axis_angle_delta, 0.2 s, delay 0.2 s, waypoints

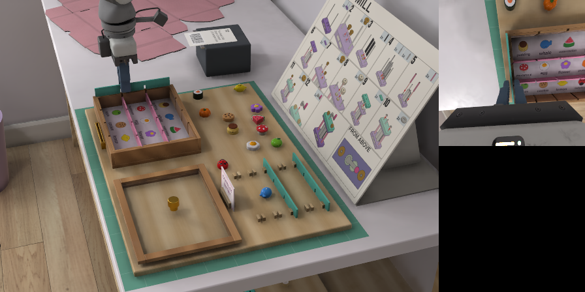R 512 245 67, 0 0 -100, -3 -100 0, 10. Base. Camera 281 -1076 795, 26 79 -56, 95 -32 -1

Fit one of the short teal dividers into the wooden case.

position: -0.5 0.0 0.0; rotation: -0.94 -0.34 0.06 0.4
base: 0.0 0.0 0.0
